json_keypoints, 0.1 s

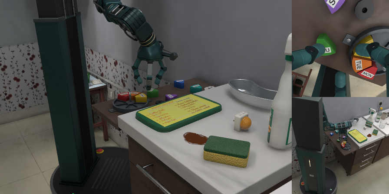R 308 -217 31, -10 6 -99, -76 -65 3, 54, tips 0 -36 152, 31 18 153, -30 17 152. Base. Camera 510 -1242 391, -19 91 -37, 98 19 -4
{"arm": {"points": [320.4, -224.2, 150.3, 336.4, -192.5, 29.9, 280.6, -240.9, 32.4], "thumb": [0.0, -35.6, 152.4], "index": [30.6, 17.7, 152.6], "middle": [-30.2, 17.4, 152.1]}, "base": [0.0, 0.0, 0.000]}

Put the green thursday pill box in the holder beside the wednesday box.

{"arm": {"points": [314.3, -182.0, 156.0, 338.9, -153.7, 36.1, 289.5, -209.1, 35.9], "thumb": [0.0, -35.7, 152.4], "index": [30.4, 17.8, 152.6], "middle": [-30.3, 17.5, 152.1]}, "base": [0.2, 0.0, 0.000]}
